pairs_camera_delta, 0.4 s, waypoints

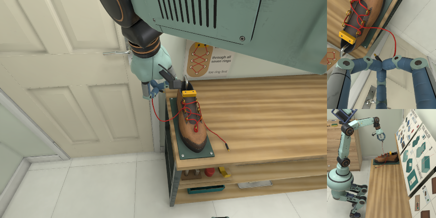R -17 -59 428, 12 43 89, -98 17 5, 1, tips 0 -6 132, 8 5 133, -8 5 133. Base. Head -5 46. Camera 1305, 0 -70 -72

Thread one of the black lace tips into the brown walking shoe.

position x=+47 y=+52 z=+59 rotation rx=+6.3 ry=+8.4 rz=-8.9 grip=-1 thumb thumb_x=+0 thumb_y=+1 thumb_z=-1 index index_x=-4 index_y=-2 index_z=-3 middle middle_x=+4 middle_y=-3 middle_z=-3 | base forward=+0 left=+0 turn_left=+0.0 | head pan=-0.1 tilt=+0.0
